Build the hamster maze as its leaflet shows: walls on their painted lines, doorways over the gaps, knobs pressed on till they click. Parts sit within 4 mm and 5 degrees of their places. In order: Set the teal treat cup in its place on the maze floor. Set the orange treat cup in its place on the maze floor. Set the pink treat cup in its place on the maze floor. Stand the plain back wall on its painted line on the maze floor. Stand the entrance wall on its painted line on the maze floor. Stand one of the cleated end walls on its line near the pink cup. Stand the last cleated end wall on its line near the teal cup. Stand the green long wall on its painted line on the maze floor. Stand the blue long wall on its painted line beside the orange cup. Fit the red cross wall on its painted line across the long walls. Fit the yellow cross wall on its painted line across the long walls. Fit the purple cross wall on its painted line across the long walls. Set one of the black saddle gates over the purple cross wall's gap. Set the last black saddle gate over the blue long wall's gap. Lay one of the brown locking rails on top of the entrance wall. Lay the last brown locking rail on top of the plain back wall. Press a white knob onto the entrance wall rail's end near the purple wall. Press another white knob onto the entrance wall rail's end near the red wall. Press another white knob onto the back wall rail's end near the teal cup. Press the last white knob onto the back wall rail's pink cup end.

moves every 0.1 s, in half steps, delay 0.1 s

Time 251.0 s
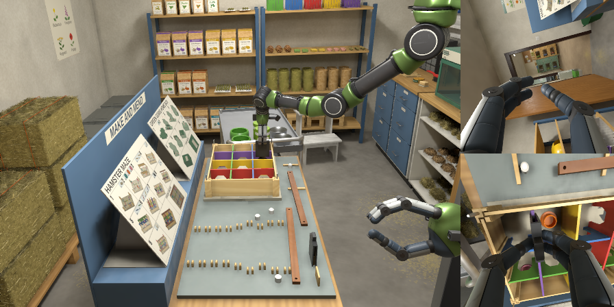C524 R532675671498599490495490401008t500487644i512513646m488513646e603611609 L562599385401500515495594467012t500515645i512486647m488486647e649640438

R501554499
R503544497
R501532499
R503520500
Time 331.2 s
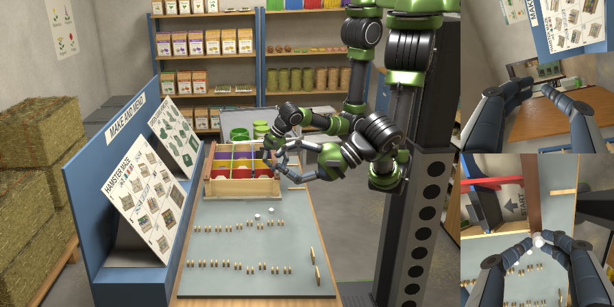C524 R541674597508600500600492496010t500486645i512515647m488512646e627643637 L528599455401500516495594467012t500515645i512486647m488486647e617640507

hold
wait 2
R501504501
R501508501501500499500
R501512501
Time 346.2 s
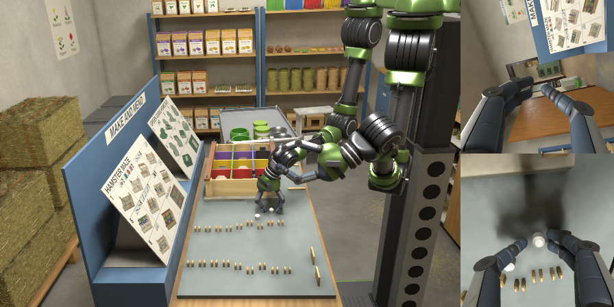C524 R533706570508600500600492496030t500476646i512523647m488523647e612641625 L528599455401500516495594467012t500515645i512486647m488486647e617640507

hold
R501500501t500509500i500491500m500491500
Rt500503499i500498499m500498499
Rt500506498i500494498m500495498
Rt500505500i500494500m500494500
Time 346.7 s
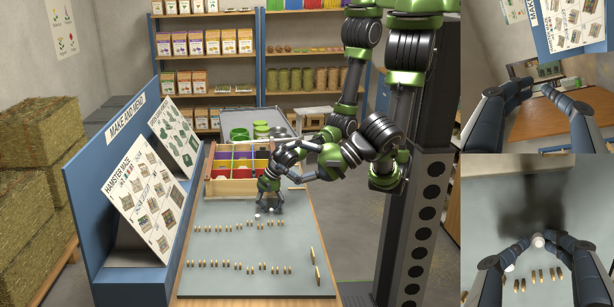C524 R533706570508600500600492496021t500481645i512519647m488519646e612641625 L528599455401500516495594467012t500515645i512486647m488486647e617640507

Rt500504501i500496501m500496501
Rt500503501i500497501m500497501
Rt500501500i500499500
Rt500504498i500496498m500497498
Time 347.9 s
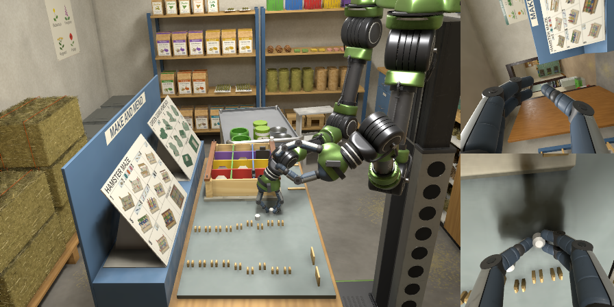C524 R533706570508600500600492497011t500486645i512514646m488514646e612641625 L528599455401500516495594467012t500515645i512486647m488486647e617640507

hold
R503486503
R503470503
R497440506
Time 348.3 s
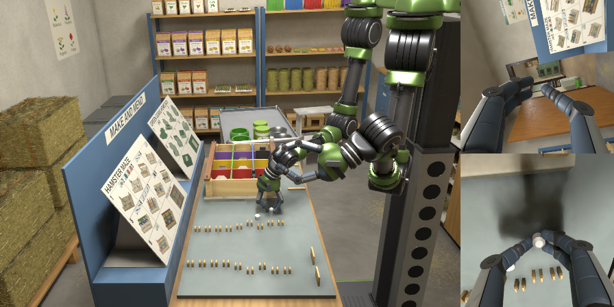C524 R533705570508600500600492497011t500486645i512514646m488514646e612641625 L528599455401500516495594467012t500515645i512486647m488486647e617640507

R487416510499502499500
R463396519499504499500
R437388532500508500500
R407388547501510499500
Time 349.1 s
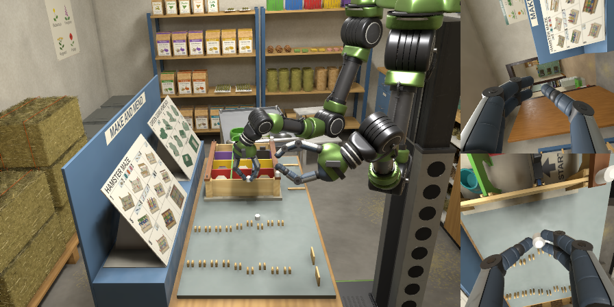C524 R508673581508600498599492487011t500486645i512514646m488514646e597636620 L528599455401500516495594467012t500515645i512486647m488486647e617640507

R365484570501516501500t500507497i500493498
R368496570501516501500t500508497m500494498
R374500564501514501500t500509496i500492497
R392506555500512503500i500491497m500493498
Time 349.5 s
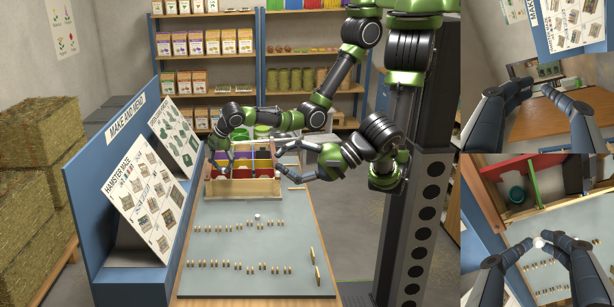C524 R484670593509600498597491477011t500486644i512514646m488514646e579627619 L528599455401500516495594467012t500515645i512486647m488486647e617640507

R417512543500510503500
R450518528t500509497
R474518516500504503500
R491516505t500507498i500492497m500495498
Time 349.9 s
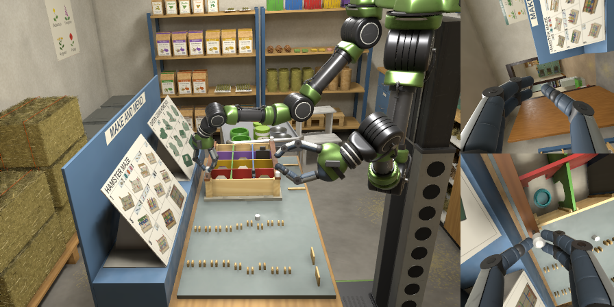C524 R469673600508600498596491472010t500486644i512514646m488513646e565617620 L528599455401500516495594467012t500515645i512486647m488486647e617640507

Rt500506498i500494498m500496499
R501504501
hold
hold
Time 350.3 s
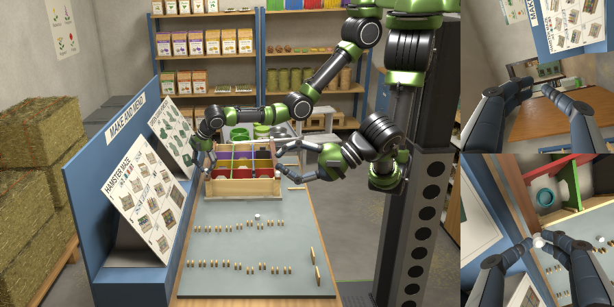C524 R468674600508600498596492472011t500486645i512514646m488514646e565616620 L529599455401500516495594467012t500515645i512486647m488486647e617640507

hold
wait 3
R503502503497500500500
R503506503494500503500
R503510506
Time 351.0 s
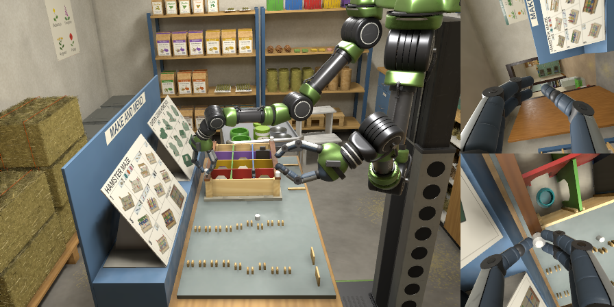C524 R468675600507600497596492472011t500486645i512514646m488514646e565616620 L529599455401500516495594467012t500515645i512486647m488486647e617640507

R504512504
R503512503
R503512503
R501510501
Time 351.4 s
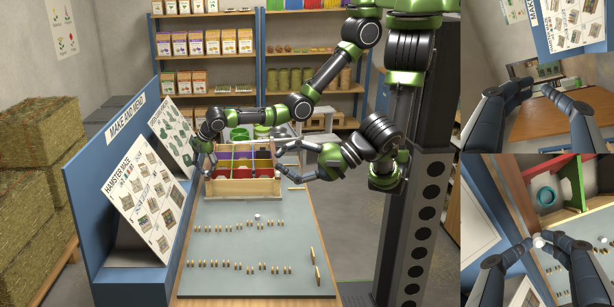C524 R469677600506600495596492472011t500486645i512514646m488514646e566617621 L529599455401500516495594467012t500515645i512486647m488486647e617640507

R503508503
hold
hold
hold
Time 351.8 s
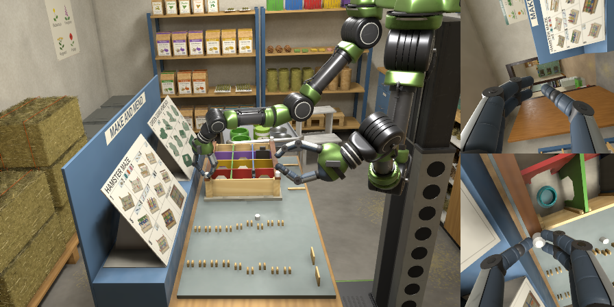C524 R469679600506600495596492472011t500486645i512514646m488514646e566617621 L528599455401500516495594467012t500515645i512486647m488486647e617640507

hold
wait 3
R501498501t500512495i500488495m500490496
Rt500520490i500482492m500484493
R501502501t500523487i500479490m500481491
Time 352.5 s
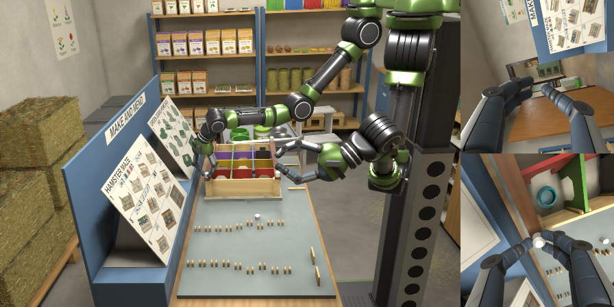C524 R469679600506600495596492472010t500486644i512514646m488513646e565617621 L528599455401500516495594467012t500515645i512486647m488486647e617640507

R504506502t500523488
R504512502
R506518500t500523488i500478490m500480491
R507524502t500526485i500475488m500478489
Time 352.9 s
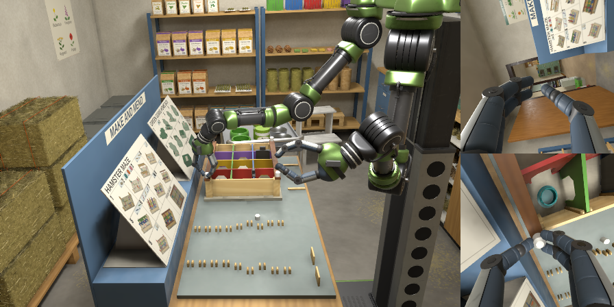C524 R468679600506600495596493472008t500488643i512513646m488512646e565617621 L529599455401500516495594467012t500515645i512486647m488486647e617640507

R507528502t500529482i500473486m500475487
R507530502t500530481i500472485m500474486
Rt500531481i500473487
hold
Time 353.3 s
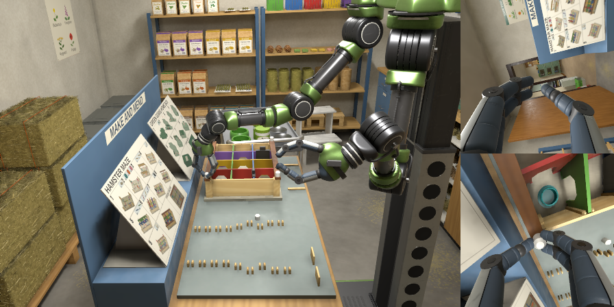C524 R468680600505600495596493472007t500489643i512513645m488512645e565617621 L529599455401500516495594467012t500515645i512486647m488486647e617640507

hold
hold
hold
R508514500
R507508502
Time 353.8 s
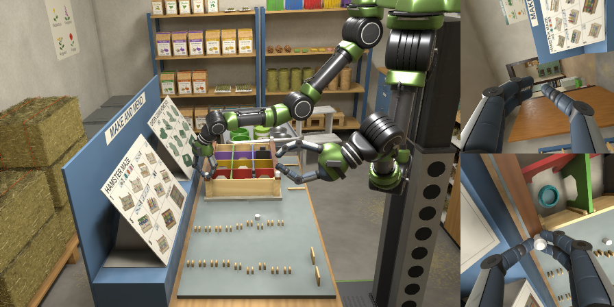C524 R468680600506600495596493472006t500489642i512513645m488512645e565616621 L529599455401500516495594467012t500515645i512486647m488486647e617640507

R506500500
R504494502
hold
R504494502
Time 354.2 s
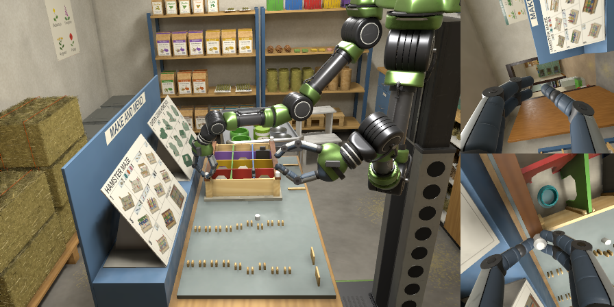C524 R468680600507600495596492472006t500489643i512513645m488512645e565617621 L528599455401501516495594467012t500515645i512486647m488486647e617640507

hold
R504494502
Rt500531480m500476488
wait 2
Rt500517492i500486494m500487495
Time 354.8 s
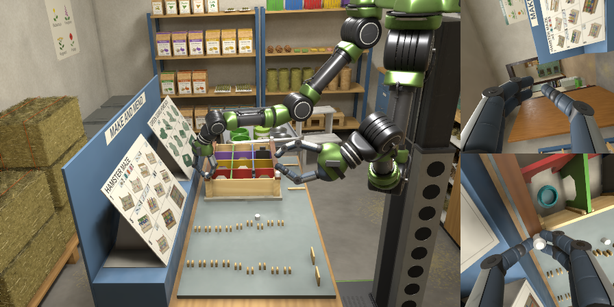C524 R468680600507600495596492472006t500488643i512512645m488511645e565617621 L528599455401500516495594467012t500515645i512486647m488486647e617640507

R504492502t500500501i500499500m500499500
Rt500499500i500501500m500501500
R503494503t500498500i500502500m500502500
Rt500498499i500503500m500504500
Rt500494499i500507499m500508500
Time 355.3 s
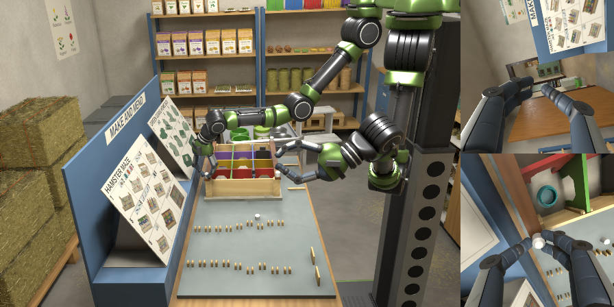C524 R468679600506600495596493472013t500484644i512515646m488513645e566617621 L529599455401500516495594467012t500515645i512486647m488486647e617640507

Rt500492501i500508500m500510501
hold
R503498503i500503501m500504501
R503486503
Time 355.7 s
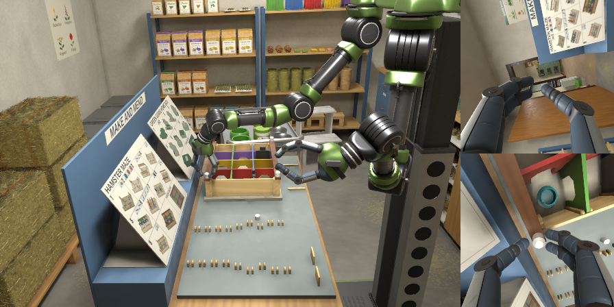C524 R468679600506600495596493472028t500477645i512523646m488522646e565617621 L529599455401500516495594467012t500515645i512486647m488486647e617640507

R504470502
R507452499
R513442493
R529452478500496500500
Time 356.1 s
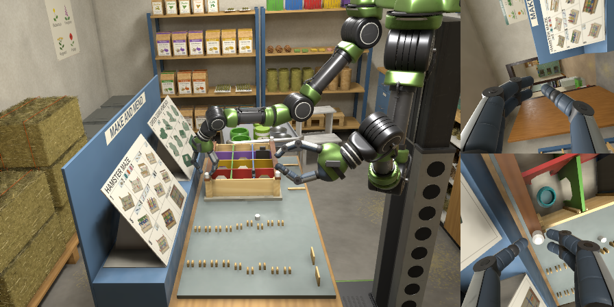C524 R469674600506600495596493472029t500476645i512523647m488523646e566618621 L528599455401500516495594467012t500515645i512486647m488486647e617640507

R551472460500492500500
R580494436501488499500
R603510420501486499500
R619534407501482499500
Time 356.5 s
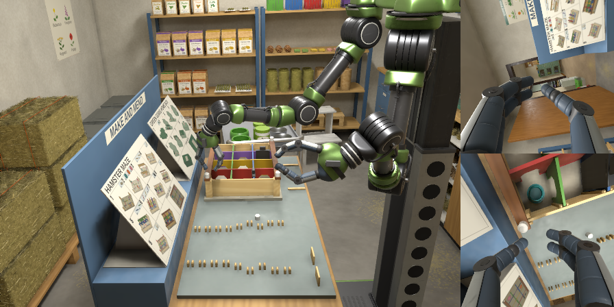C524 R476669594506600496597493475029t500476645i512523647m488523646e572622619 L528599455401500516495594467012t500515645i512486647m488486647e617640507

R623556403501482499500
R625576402501482499500
R620586403501482499500
R612588411501484499500
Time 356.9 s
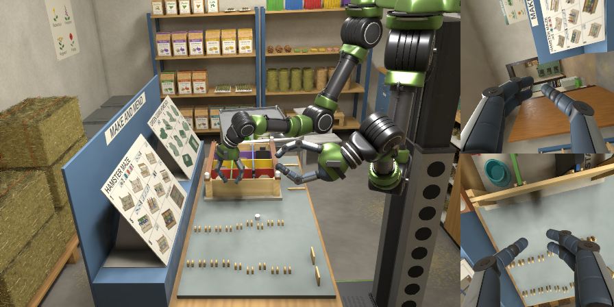C524 R497678577507600498599493486029t500476645i512523647m488523646e587631616 L529599455401500516495594467012t500515645i512486647m488486647e617640507

R600584422500486500500
R574564444500490500500
R549544465499492499500
R525522482
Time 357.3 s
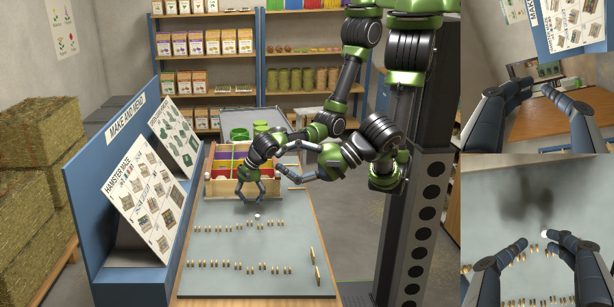C524 R515692563507600500600493495029t500476645i512523647m488523646e598635614 L529599455401500516495594467012t500515645i512486647m488486647e617640507

R514512492
hold
hold
hold
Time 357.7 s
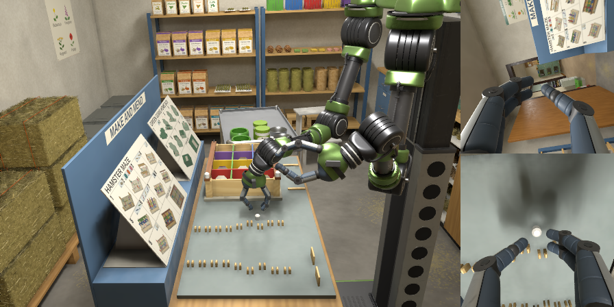C524 R519696560508600500600492496029t500476645i512523647m488523646e599635614 L528599455401500516495594467012t500515645i512486647m488486647e617640507

R501498501
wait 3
R501508501
R501518501
R501534501
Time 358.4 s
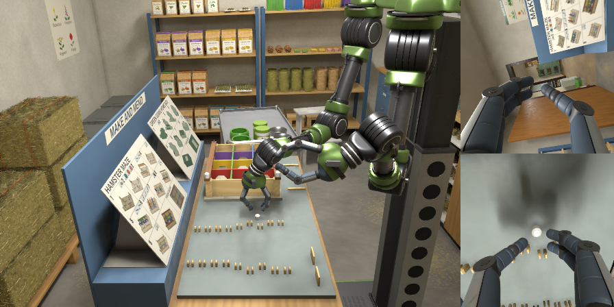C524 R519697560508600499600492496029t500476645i512523647m488523646e599635614 L528599455401500516495594467012t500515645i512486647m488486647e617640507

R501544501
R501544501
R501534501
R501518501
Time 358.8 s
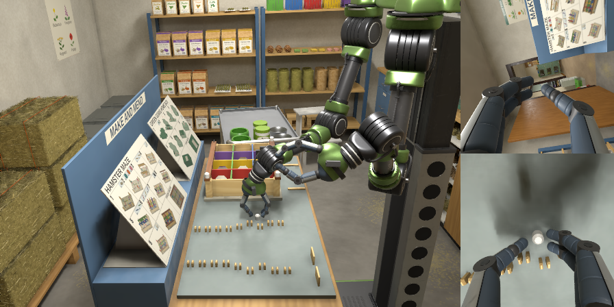C524 R518704560508600500600492496029t500476645i512523647m488523646e598635614 L528599455401500516495594467012t500515645i512486647m488486647e617640507

hold
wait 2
Rt500507500i500491500m500492500
Rt500501500i500498500m500499500
R501500501t500505499i500496499m500496499
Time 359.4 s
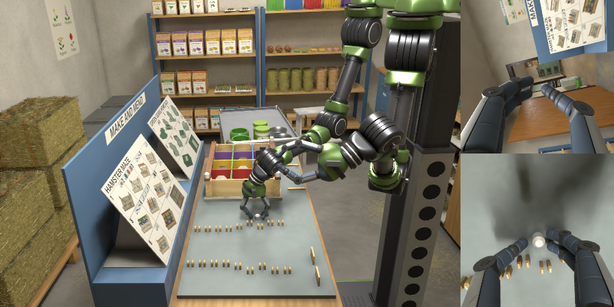C524 R518706560508600499600492496024t500479645i512520647m488520647e598635613 L529599455401500516495594467012t500515645i512486647m488486647e617640507

Rt500504500i500494500m500495500
Ri500495500m500496500
Rt500503501m500496501
Rt500504500i500497500m500496500
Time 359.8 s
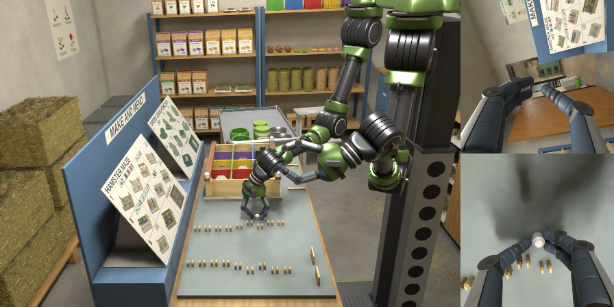C524 R518706560508600499600492496015t500483645i512515647m488516646e598635613 L528599455401500516495594467012t500515645i512486647m488486647e617640507

Rt500502499i500497499m500498499
Rt500505498i500494498m500497498
Rt500504498
Rt500505498m500497499
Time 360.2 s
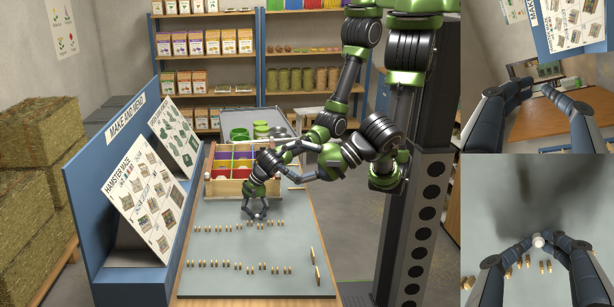C524 R518706560508600499600492496012t500484645i512514647m488514646e598635613 L528599455401500516495594467012t500515645i512486647m488486647e617640507

Rt500506497i500494497m500497499
hold
Rt500506498i500493498m500496499
Ri500493498
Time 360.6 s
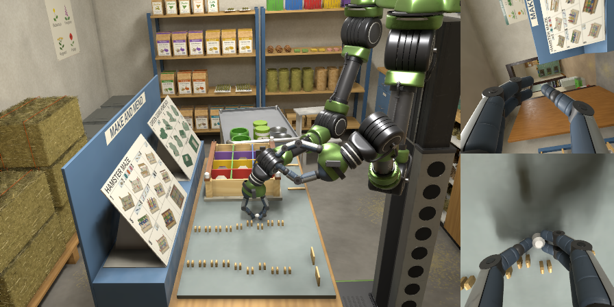C524 R518706560508600499600492496011t500485644i512514646m488514646e598635613 L528599455401500516495594467012t500515645i512486647m488486647e617640507

hold
hold
R503486503
R501468504
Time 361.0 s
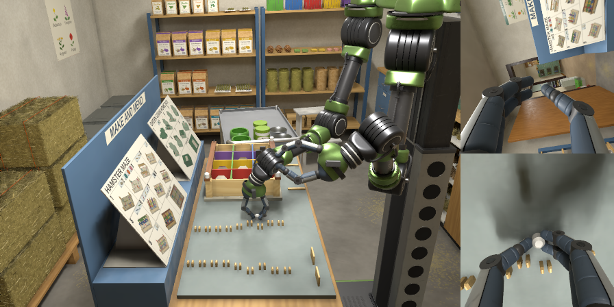C524 R518706560508600499600492496011t500485644i512513646m488513646e598635613 L528599455401500516495594467012t500515645i512486647m488486647e617640507

R500436508
R495412521500502500500
R487392548500506500500
R478384579500512500500t500507497i500492497m500496499
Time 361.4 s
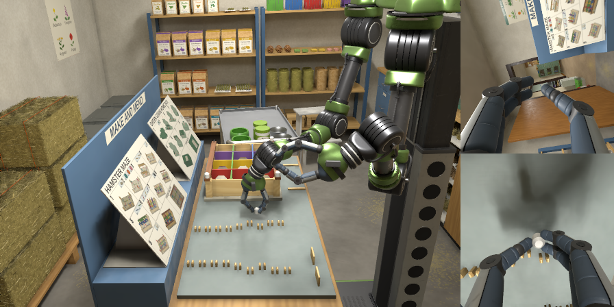C524 R518697561508600499600492496011t500485644i512513646m488513646e599635615 L528599455401500516495594467012t500515645i512486647m488486647e617640507

R467384611500518500500t500508497i500491497m500495499
R459394635501522499500t500510496i500490496m500494498
R455420647501524499500t500509497
R453446651501524499500
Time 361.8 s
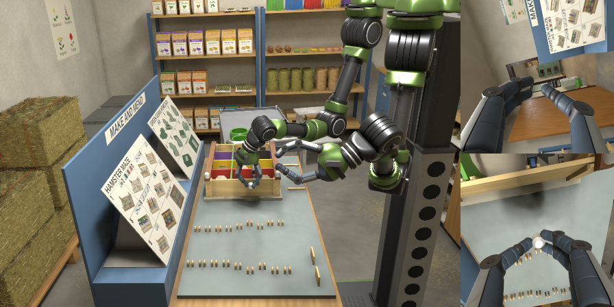C524 R511675581508600498599492485010t500486644i512513646m488513646e597636622 L529599455401500516495594467012t500515645i512486647m488486647e617640507

R452472653501524499500
R453488654503524500500
R454496653501524501500
R454500653501524501500
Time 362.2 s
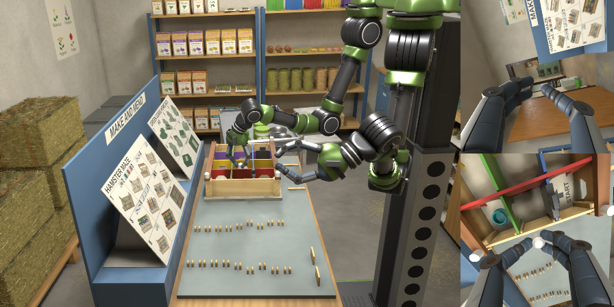C524 R502670608508600497595492470010t500486644i512513646m488513646e594636629 L528599455401500516495594467012t500515645i512486647m488486647e617640507

R453498651500524500500t500508498i500491497m500496499
R453498651500524500500t500506498i500492497m500497499
R452498653501524501500t500508497i500491497m500496499
R454500653501526501500t500509496i500490496m500495498
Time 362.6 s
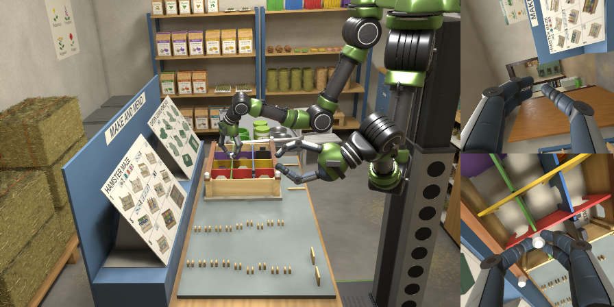C524 R494670631508600496591491458010t500485645i512513646m488513646e589634634 L529599455401500516495594467012t500515645i512486647m488486647e617640507

R453498651501526501500t500510496m500494498
R454498653501524501500t500509496
R453498651501524501500
R453498651501524501500
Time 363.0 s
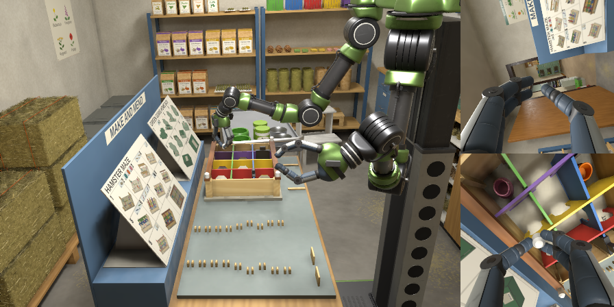C524 R485670657507600495583492445010t500486644i512513646m488513646e580630642 L528599455401500516495594467012t500515645i512486647m488486647e617640507

R453498649501524501500
R458500644501522501500
R464504625501520501500
R472510598501516501500
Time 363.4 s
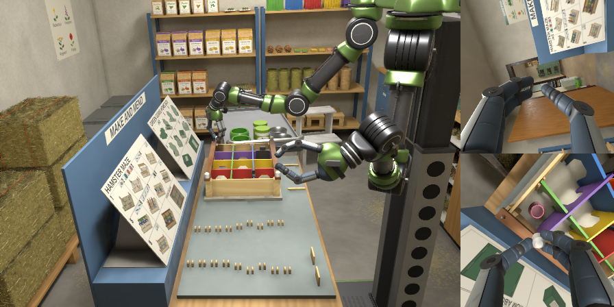C524 R475670687506600494573492432010t500486644i512513646m488513646e567618656 L528599455401500516495594467012t500515645i512486647m488486647e617640507

R481516562501510501500
R492518532
R498514513501502501500t500507498i500491497m500496499
R501510504t500505498i500492497m500497499
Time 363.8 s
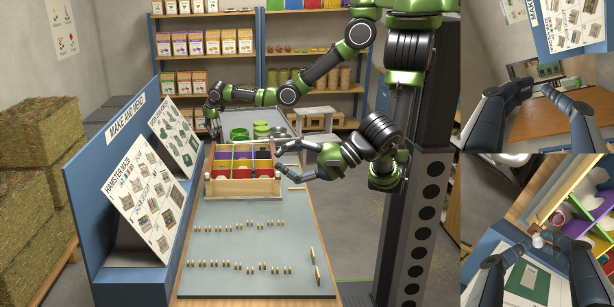C524 R471673697505600494569492428010t500486644i512513646m488513646e563613660 L528599455401500516495594467012t500515645i512486647m488486647e617640507

hold
hold
hold
hold
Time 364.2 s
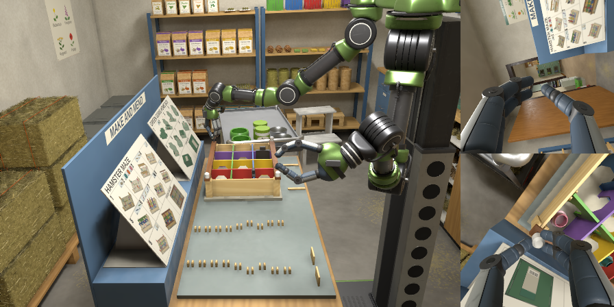C524 R471674698505600494569492428011t500485644i512513646m488513646e562613660 L528599455401500516495594467012t500515645i512486647m488486647e617640507

R503498500
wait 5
R503498497
hold
hold
R503498500
hold
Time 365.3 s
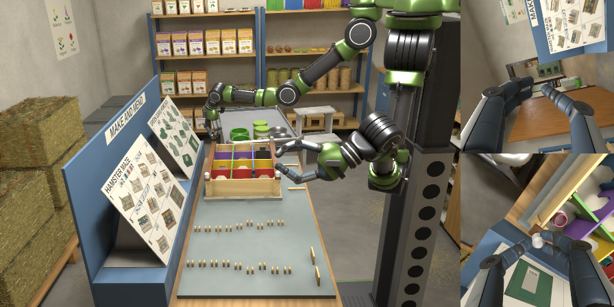C524 R471674698505600494569492428011t500485644i512513646m488513646e563613660 L528599455401500516495594467012t500515645i512486647m488486647e617640507

hold
R504500502497500497500
R506504500495500494500
R506508500
R504512502
R503514500
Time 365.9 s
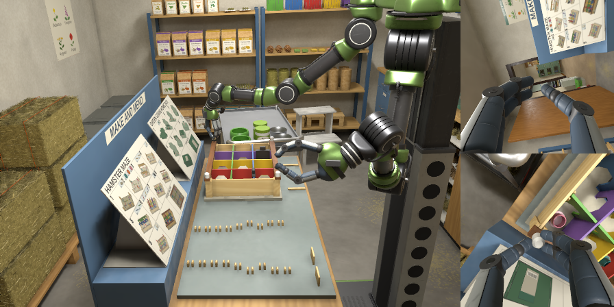C524 R472675698508599492568489428011t500485644i512513646m488513646e561611661 L528599455401500516495594467012t500515645i512486647m488486647e617640507

R503512500
R503510500
R503508500
hold
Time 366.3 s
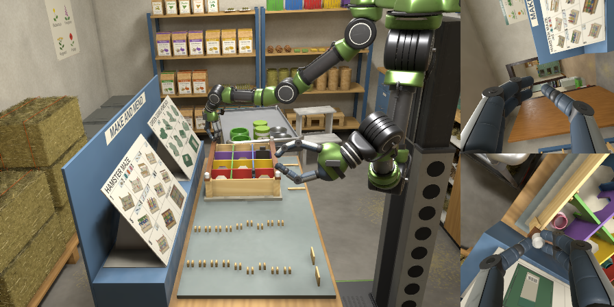C524 R472678698508599492568489428011t500485644i512513646m488513646e561611661 L528599455401500516495594467012t500515645i512486647m488486647e617640507

hold
hold
hold
hold
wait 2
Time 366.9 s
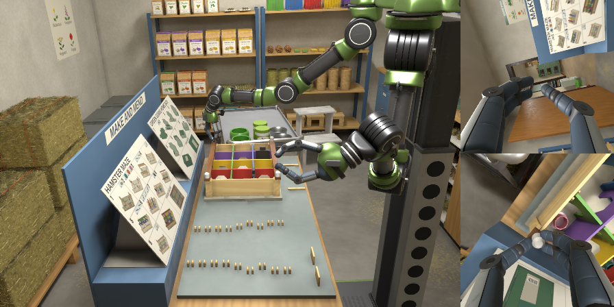C524 R472678698508599492568489428011t500485644i512513646m488513646e561611661 L528599455401500516495594467012t500515645i512486647m488486647e617640507

Rt500512495i500487495m500492497
Rt500521490i500480491m500485493
R503502500t500524488i500478489m500483492
R504506499
R504512499
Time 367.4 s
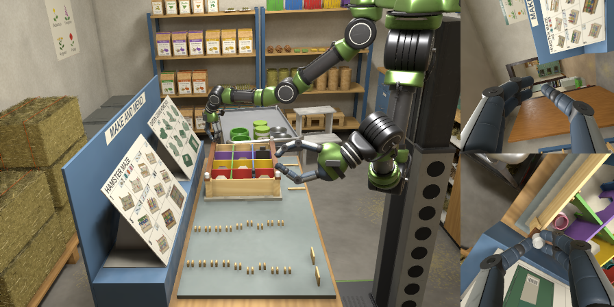C524 R472679698508599492568489428008t500487644i512512646m488512645e561611661 L528599455401500516495594467012t500515645i512486647m488486647e617640507

R504516499
R506520497t500525486i500476487m500481491
R506526497t500528484i500473486m500479490
R506528497t500531481i500471484m500476488
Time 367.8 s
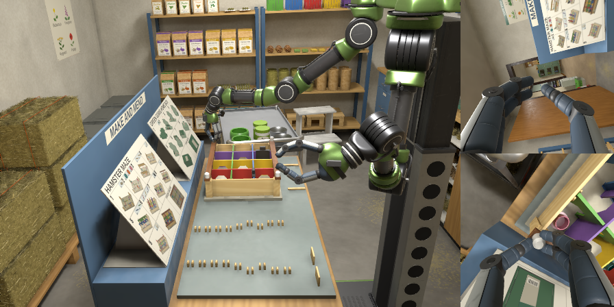C524 R472680698507599492569489428007t500487643i512512645m488511645e560610661 L529599455401500516495594467012t500515645i512486647m488486647e617640507

hold
Rt500531481i500472486m500476487
hold
hold
R509514497
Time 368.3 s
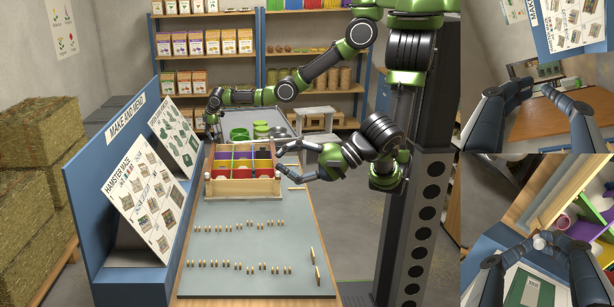C524 R471680698507599492569490428006t500488642i512512645m488511644e560609662 L529599455401500516495594467012t500515645i512486647m488486647e617640507

R507506499
R507500499
R506494500
hold
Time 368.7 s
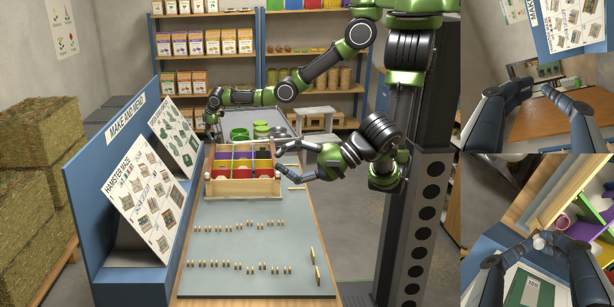C524 R471680698508599492569489428006t500488643i512512646m488511644e560610661 L528599455401501516495594467012t500515645i512486647m488486647e617640507

hold
R504494499t500527484i500475487m500478490
Rt500530481i500472485m500476488
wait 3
Rt500516492i500485494m500487495
